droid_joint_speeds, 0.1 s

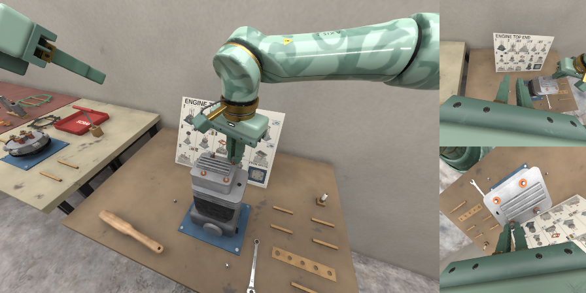R joints 124 18 -102 99 -100 100 -95, 463 -36 287, 2 -1 -100, 62 79 1, 9. L joints 109 64 -56 117 -114 99 -8, 494 234 467, 58 -41 -71, -57 -82 0, 15. Torso joints 265. Base. Head 0 41. Camera 181 0 567, 75 0 -66, 0 -100 0

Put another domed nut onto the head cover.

[0.01, 0.00, 0.00, -0.01, 0.01, 0.01, -0.02, 0.78, 0.00, -0.01, 0.00, -0.01, 0.00, 0.00, 0.00, 0.86, 0.000, 0.000, 0.000, 0.00, 0.00, 0.00]
